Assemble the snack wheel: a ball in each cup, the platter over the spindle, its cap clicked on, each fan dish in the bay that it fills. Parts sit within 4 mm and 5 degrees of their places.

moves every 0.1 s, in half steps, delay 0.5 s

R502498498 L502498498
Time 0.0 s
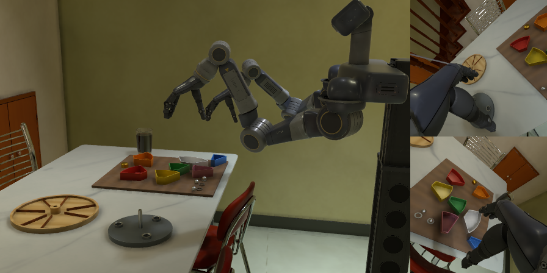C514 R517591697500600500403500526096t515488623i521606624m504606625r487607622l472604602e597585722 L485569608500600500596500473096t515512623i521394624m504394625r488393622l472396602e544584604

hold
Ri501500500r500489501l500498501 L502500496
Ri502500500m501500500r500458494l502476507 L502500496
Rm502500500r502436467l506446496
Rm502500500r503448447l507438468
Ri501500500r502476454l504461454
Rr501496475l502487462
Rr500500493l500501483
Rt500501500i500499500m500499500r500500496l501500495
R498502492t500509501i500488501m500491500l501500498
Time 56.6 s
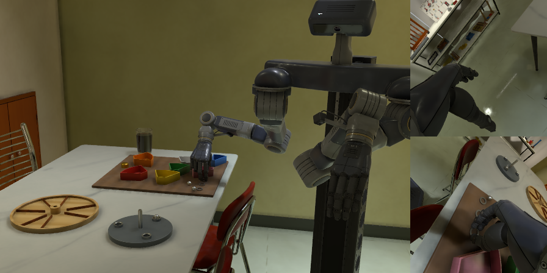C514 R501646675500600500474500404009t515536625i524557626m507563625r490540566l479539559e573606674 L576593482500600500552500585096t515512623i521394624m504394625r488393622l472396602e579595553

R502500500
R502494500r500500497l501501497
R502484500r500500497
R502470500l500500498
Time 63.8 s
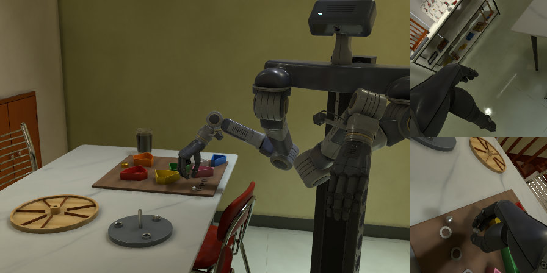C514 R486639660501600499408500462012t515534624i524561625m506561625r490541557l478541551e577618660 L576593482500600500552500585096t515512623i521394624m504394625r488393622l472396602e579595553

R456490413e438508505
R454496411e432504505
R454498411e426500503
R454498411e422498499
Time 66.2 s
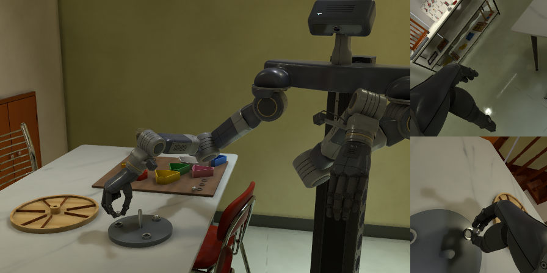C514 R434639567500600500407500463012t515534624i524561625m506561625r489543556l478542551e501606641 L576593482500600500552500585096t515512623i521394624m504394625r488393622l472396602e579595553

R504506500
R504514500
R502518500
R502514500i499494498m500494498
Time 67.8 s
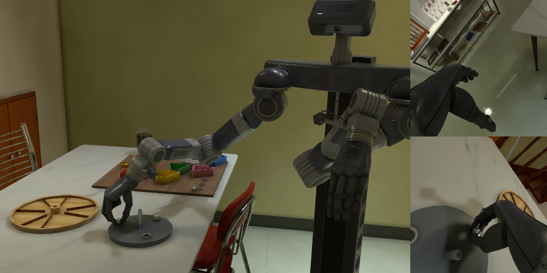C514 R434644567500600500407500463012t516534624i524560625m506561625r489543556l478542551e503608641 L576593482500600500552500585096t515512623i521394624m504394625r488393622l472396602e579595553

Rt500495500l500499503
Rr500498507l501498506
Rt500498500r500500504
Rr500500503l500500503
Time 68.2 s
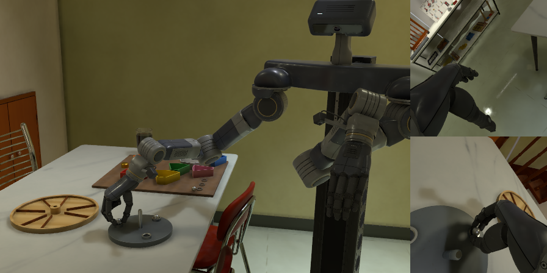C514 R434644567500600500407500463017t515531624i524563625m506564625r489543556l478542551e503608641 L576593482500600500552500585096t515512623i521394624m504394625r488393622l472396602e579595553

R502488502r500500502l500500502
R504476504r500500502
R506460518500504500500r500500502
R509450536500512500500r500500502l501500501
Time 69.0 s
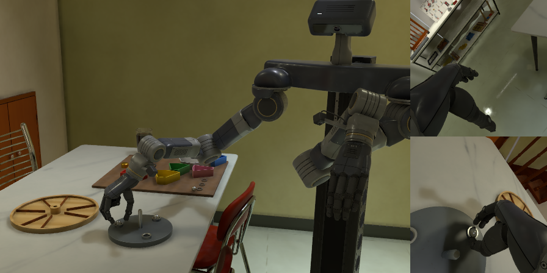C514 R435640567500600500407500463029t515525624i524568625m506569625r490541564l478540558e502606642 L576593482500600500552500585096t515512623i521394624m504394625r488393622l472396602e579595553

R538498597502534500500l500499501
R542500593502536500500
R546500589500536500500
R552500587500534498500e562530515
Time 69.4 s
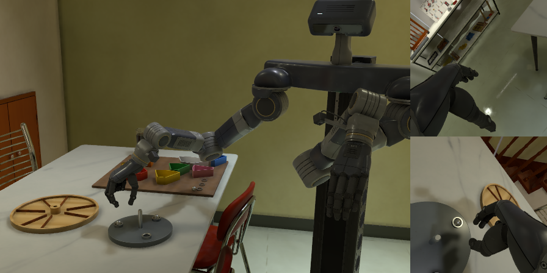C514 R438632582500600500402500479029t515525624i524568625m506569625r490540566l479540559e508608649 L576592482500600500552500585096t515512623i521394624m504394625r488393622l472396602e579595553

R557498585502534498500
R561498581502534500500
R567500577500534500500
R571500575500534498500
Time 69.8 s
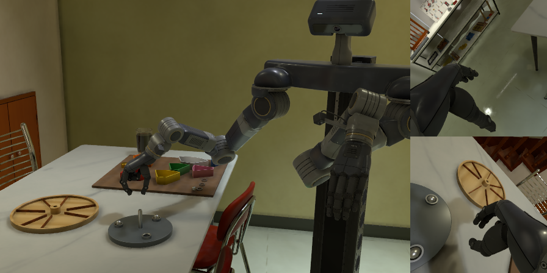C514 R446632603499600500400499506029t515525624i524568625m506569625r490540566l478539560e522614657 L576593482500600500552500585096t515512623i521394624m504394625r488393622l472396602e579595553

R577500571502534498500
R581502567502534498500
R583506563500534498500
R583512557500532498500
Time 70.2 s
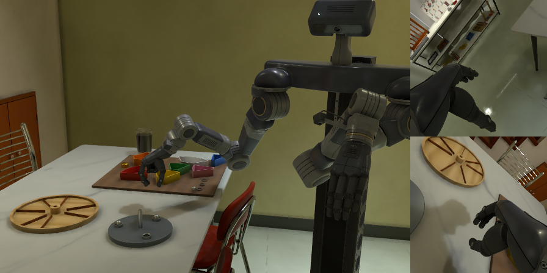C514 R459632621499600500405499532029t515525624i524568625m506569625r490540566l478539560e538621658 L576593482500600500552500585096t515512623i521394624m504394625r488393622l472396602e579595553

R571522545502526500500e588504474
R553532531502520500500e580490493
R534530519500512498500
R518520510
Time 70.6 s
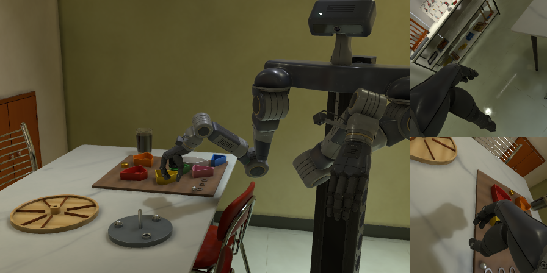C514 R476632637499600500417499555029t515525624i524568625m506569625r490540566l478539560e557626653 L576593482500600500552500585096t515512623i521394624m504394625r488393622l472396602e579595553

hold
R502502500
hold
hold
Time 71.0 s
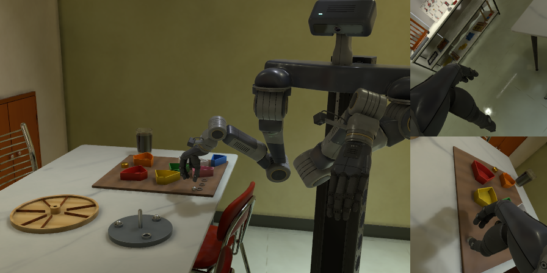C514 R489637645499600501429499570029t515525624i524568625m506569625r490540566l478539560e574625650 L577592482500600500552500585096t515512623i521394624m504394625r488393622l472396602e579595553

R504504498
R506512498498502500500
R506524500
R504530500
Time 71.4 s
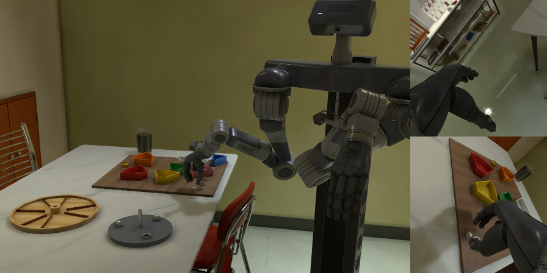C514 R490639646500600500429500570029t515525624i524568625m506569625r490540566l478539560e575624650 L576593482500600500552500585096t515512623i521394624m504394625r488393622l472396602e579595553

R502524502
R502516502
hold
hold
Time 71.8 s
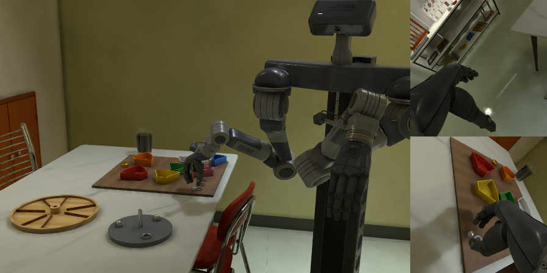C514 R491642645500600500430500571029t515525624i524568625m506569625r490540566l478539560e577623651 L576593482500600500552500585096t515512623i521394624m504394625r488393622l472396602e579595553

hold
R502500500t500505500i500497500m500496500
hold
Rm500496500
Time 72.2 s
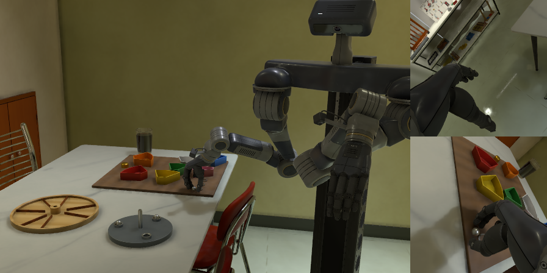C514 R491647645500600500430500571029t515525624i524568625m506569625r490540566l478539560e580622652 L576593482500600500552500585096t515512623i521394624m504394625r488393622l472396602e579595553

Rt500504500i500497500m500496500
Rt500504500m500496500
Rt500504500i500497500m500496500
Rt500504500i500497500m500496500
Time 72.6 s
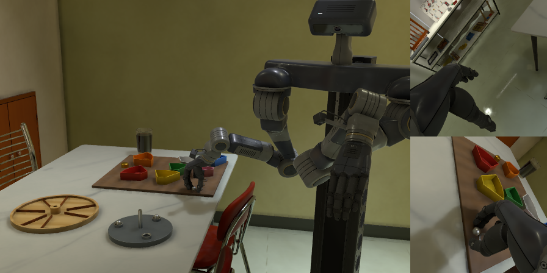C514 R491647645500600500430500571025t515527624i524567625m506567625r490540566l478539560e580622652 L576593482500600500552500585096t515512623i521394624m504394625r488393622l472396602e579595553

Rt499500500i500497501m500501500
Rt500499500i500497501m500501500
Ri500496501
Rt500502500i500499500m500499500
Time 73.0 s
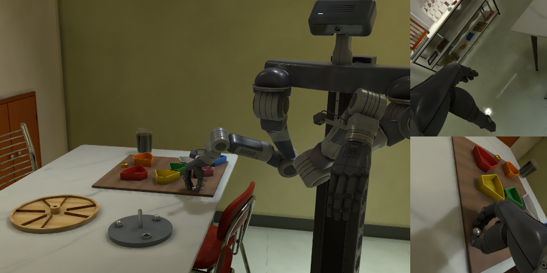C514 R491647645500600500430500571016t515531624i524564625m506562625r490540566l478539560e580622652 L576593482500600500552500585096t515512623i521394624m504394625r488393622l472396602e579595553

Rt500507498i499497498m500497499r500500499l501501499
Rt501511497i499496498m500495498r500500497l501500497
Rt501512497i499494498m500495498
R502494502t501511497i499494498r500500497l501500497
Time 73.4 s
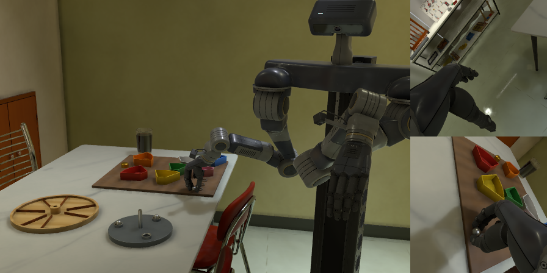C514 R491647645500600500430500571015t515531625i524561626m506562625r490540566l478539560e580622652 L576593482500600500552500585096t515512623i521394624m504394625r488393622l472396602e579595553

R502488502m499495498r500500497l501501497
R502480500i499494498
R502470500r500500497l500500498
R504468500m500495498r500501497l500500498
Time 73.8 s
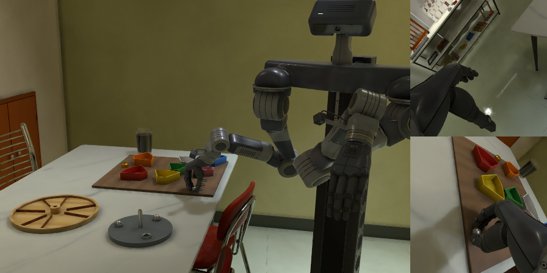C514 R491647645500600500430500571012t515533624i524560625m506561625r490540564l479539558e580622652 L576593482500600500552500585096t515512623i521394624m504394625r488393622l472396602e579595553

R504476500
R502484500r500501497l500501498
hold
hold
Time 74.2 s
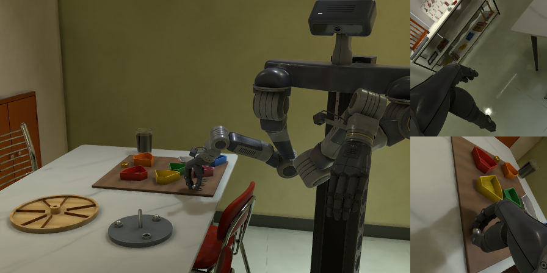C514 R491644645500600499430500571011t515534624i524560625m506561625r490540561l479540555e578624650 L576593482500600500552500585096t515512623i521394624m504394625r488393622l472396602e579595553

Rr500501499l500501499
hold
Re500504494
Rr500501499e501514470
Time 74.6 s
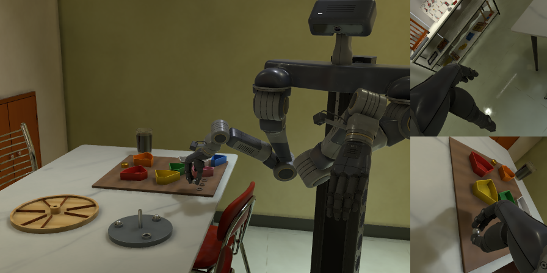C514 R491639645500600499430500571011t515534624i524560625m506561625r490541558l479540552e575625649 L576593482500600500552500585096t515512623i521394624m504394625r488393622l472396602e579595553

Re501522448
Re499522444
Re497520448
Re497516452
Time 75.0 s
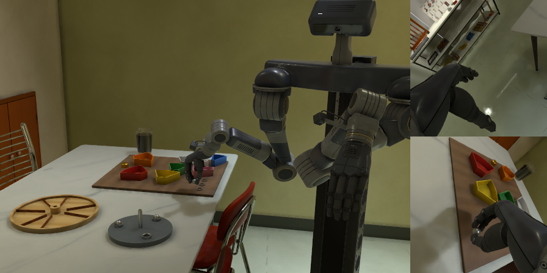C514 R491639645500600500430500571011t515534624i524560625m506561625r490542557l478541551e575625648 L576593482500600500552500585096t515512623i521394624m504394625r488393622l472396602e579595553

Re495512456
R496490494502498500500
R486480484502496500500
R473464468500492502500
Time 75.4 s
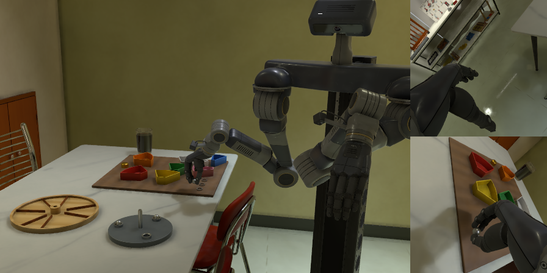C514 R491639645500600499430500571011t515534624i524560625m506561625r490542556l478541551e575630637 L576593482500600500552500585096t515512623i521394624m504394625r488393622l472396602e579595553

R463452455500488500500
R453452439500484500500
R445462423500480500500
R445474417500478500500
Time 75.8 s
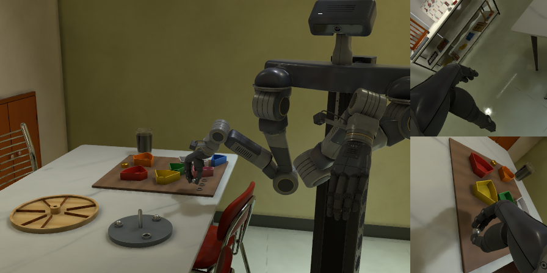C514 R490638644500600500429500570011t515534624i524560625m506561625r490542556l478541551e570633628 L577592482500600499552500585096t515512623i521394624m504394625r488393622l472396602e579595553

R449488417500478500500
R455496415500478502500
R458498411500478502500
R462498409500478500500
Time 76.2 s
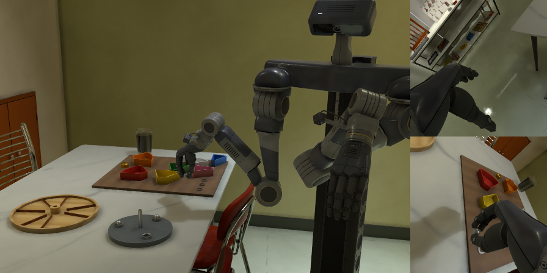C514 R480629633500600500422500562011t515534624i524560625m506561625r490542556l478541551e549633600 L576593481500600500552500585096t515512623i521394624m504394625r488393622l472396602e579595553

R468498409498478500500
R474498406498478502500
R478500406500480502500
R484500406500480500500
